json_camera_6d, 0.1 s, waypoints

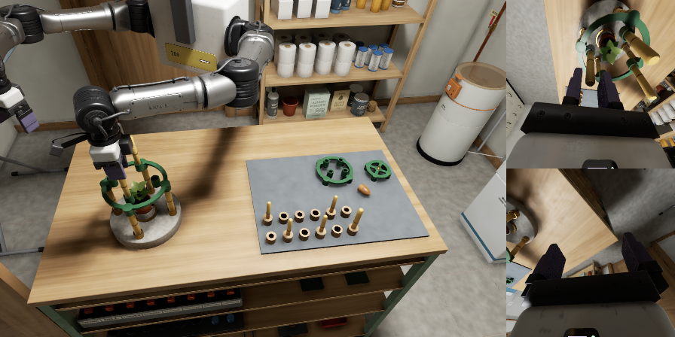R -651 -131 926, -2 68 73, -92 -31 26, 94. L -320 2 794, -2 69 73, -13 -72 68, 28. Base. Camera 882, 2 -68 -73
{"right": {"position": [-0.651, -0.131, 0.926], "rotation": [-0.401, 0.664, -0.632, -0.916, -0.307, 0.259], "gripper": 0.094}, "left": {"position": [-0.320, 0.002, 0.794], "rotation": [-0.991, 0.081, -0.107, -0.133, -0.723, 0.678], "gripper": 0.028}, "base": [0.000, 0.000, 0.000]}

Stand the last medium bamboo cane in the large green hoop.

{"right": {"position": [-0.651, -0.131, 0.926], "rotation": [-0.401, 0.663, -0.632, -0.916, -0.307, 0.259], "gripper": 0.094}, "left": {"position": [-0.308, -0.010, 0.782], "rotation": [-0.991, 0.082, -0.104, -0.131, -0.726, 0.675], "gripper": 0.028}, "base": [0.000, 0.000, 0.000]}
